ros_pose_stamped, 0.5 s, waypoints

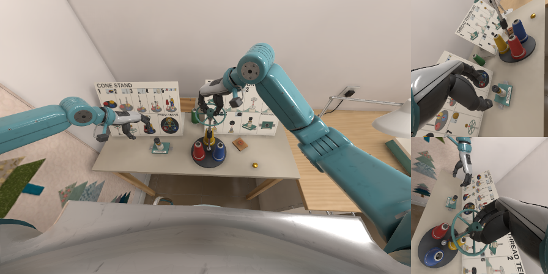R 448 4 1170, 0 0 -100, 49 87 0, 22, tips 14 27 124, 24 63 125, 6 64 125. L 423 302 1051, 0 0 -100, -76 65 0, 52, tips 15 -13 125, 23 -80 126, 6 -81 125. Base. Head 3 56. Camera 93 4 1533, 55 3 -83, 5 -100 0
right_pose: {position: {x: 0.4480, y: 0.0038, z: 1.1703}, orientation: {x: -0.255, y: -0.967, z: -0.001, w: 0.000}}
right_gripper: {position: 0.0217}
right_thumb: {thumb_x: 0.0145, thumb_y: 0.0270, thumb_z: 0.1243}
right_index: {index_x: 0.0237, index_y: 0.0630, index_z: 0.1248}
right_middle: {middle_x: 0.0060, middle_y: 0.0644, middle_z: 0.1249}
left_pose: {position: {x: 0.4230, y: 0.3020, z: 1.0514}, orientation: {x: -0.421, y: 0.907, z: 0.000, w: 0.001}}
left_gripper: {position: 0.0525}
left_thumb: {thumb_x: 0.0153, thumb_y: -0.0130, thumb_z: 0.1245}
left_index: {index_x: 0.0235, index_y: -0.0805, index_z: 0.1256}
left_middle: {middle_x: 0.0065, middle_y: -0.0805, middle_z: 0.1254}
base: {forward: 0.0000, left: 0.0000, turn_left: 0.000}
head: {pan: 0.050, tilt: 0.986}

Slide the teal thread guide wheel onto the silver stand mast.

right_pose: {position: {x: 0.4474, y: 0.0048, z: 1.1530}, orientation: {x: -0.248, y: -0.969, z: -0.001, w: 0.000}}
right_gripper: {position: 0.0071}
right_thumb: {thumb_x: 0.0143, thumb_y: 0.0370, thumb_z: 0.1221}
right_index: {index_x: 0.0236, index_y: 0.0597, index_z: 0.1239}
right_middle: {middle_x: 0.0058, middle_y: 0.0585, middle_z: 0.1228}
left_pose: {position: {x: 0.4232, y: 0.3021, z: 1.0513}, orientation: {x: -0.421, y: 0.907, z: 0.000, w: 0.001}}
left_gripper: {position: 0.0523}
left_thumb: {thumb_x: 0.0153, thumb_y: -0.0126, thumb_z: 0.1245}
left_index: {index_x: 0.0234, index_y: -0.0804, index_z: 0.1257}
left_middle: {middle_x: 0.0065, middle_y: -0.0806, middle_z: 0.1253}
